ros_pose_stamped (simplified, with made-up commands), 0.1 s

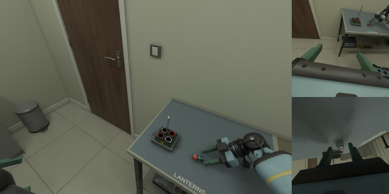R 552 -132 32, -8 72 -69, -99 -10 1, 50. L 201 447 199, 76 -37 -53, -45 -89 -4, 110. Base. Camera 134 27 629, 77 25 -58, 31 -95 0
right_pose: {position: {x: 0.5519, y: -0.1324, z: 0.0317}, orientation: {x: -0.681, y: 0.616, z: 0.295, w: 0.263}}
right_gripper: {position: 0.0504}
left_pose: {position: {x: 0.2009, y: 0.4473, z: 0.1992}, orientation: {x: 0.849, y: -0.212, z: 0.474, w: 0.098}}
left_gripper: {position: 0.1100}
base: {forward: 0.0000, left: 0.0000, turn_left: 0.000}

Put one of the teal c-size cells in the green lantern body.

right_pose: {position: {x: 0.5514, y: -0.1273, z: 0.0215}, orientation: {x: -0.682, y: 0.617, z: 0.292, w: 0.262}}
left_pose: {position: {x: 0.2010, y: 0.4475, z: 0.1992}, orientation: {x: 0.849, y: -0.212, z: 0.474, w: 0.098}}
base: {forward: 0.0001, left: -0.0001, turn_left: 0.000}
